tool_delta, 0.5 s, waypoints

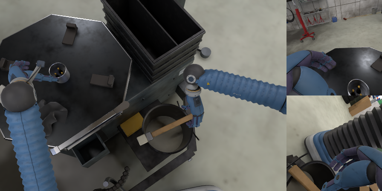R 220 1039 288, -22 97 -10, 43 0 -90, 66, tips 15 1 143, 23 81 142, 6 82 142, -10 83 137. L -367 760 366, 23 84 49, 90 0 -43, 115, tips 15 23 140, 23 -107 142, 6 -107 142, -10 -107 137. Camera 1405, 1 94 34, 100 -1 0

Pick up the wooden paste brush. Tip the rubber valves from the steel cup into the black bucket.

R501501515500500500489t500506501i500495500m500494500r500494500 L497500517499506500492t500495501i500504500m500505500r500505500
